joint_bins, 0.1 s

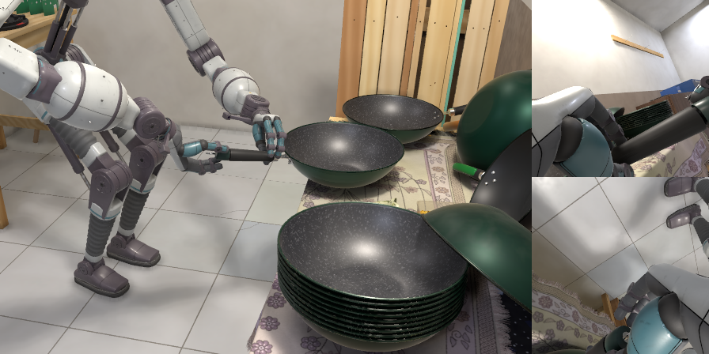R joints 91 69 -107 122 -115 12 25, 551 -162 670, 70 69 -19, -46 23 -86, 45, tips 22 25 153, 30 91 155, 6 91 154. L joints 40 30 -43 100 -46 6 88, 656 -55 651, 42 -67 -61, -58 32 -75, 23, tips 22 -37 153, 29 -80 155, 6 -80 154. Torso joints 373. Base. Camera 1252 -1411 1347, -36 81 -46, 91 42 2

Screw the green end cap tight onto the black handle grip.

119 129 138 130 109 133 139 96 128 128 128 128 128 128 128 128 128 128 128 128 128 128 128 128 17 128 128 128 128 128 128 128 128 128 128 128 128 128
